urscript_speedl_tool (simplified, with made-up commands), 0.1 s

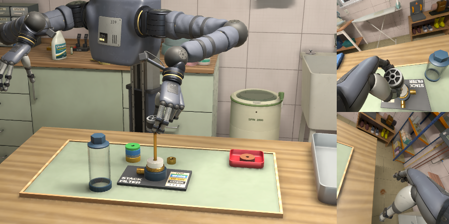R -509 452 1604, 0 100 0, -58 0 -81, 96, tips 15 -12 123, 21 106 124, 4 106 125, -13 107 122, -28 104 102. L -36 508 1349, -34 94 -7, -19 0 98, 41, tips 15 -18 124, 24 -74 126, 6 -73 125, -10 -42 56, -22 -41 51. Base. Camera 693, 0 33 95, 100 0 0

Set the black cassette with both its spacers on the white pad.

right: speedl(in_tool([0.000, 0.000, 0.000, 0.00, 0.00, 0.00]), a=5)
right: rq_move(0)
right: set_thumb([0.000, 0.000, 0.000])
right: set_index([0.000, 0.000, 0.000])
right: set_middle([0.000, 0.000, 0.000])
right: set_ring([0.000, 0.000, 0.000])
right: set_little([0.000, 0.000, 0.000])
left: speedl(in_tool([-0.007, 0.002, 0.016, 0.00, 0.00, 0.00]), a=5)
left: rq_move(184)
left: set_thumb([0.000, 0.000, 0.000])
left: set_index([0.000, 0.000, 0.000])
left: set_middle([0.000, 0.000, 0.000])
left: set_ring([0.000, 0.000, 0.000])
left: set_little([0.000, 0.000, 0.000])
set_base([0.000, 0.000, 0.00])
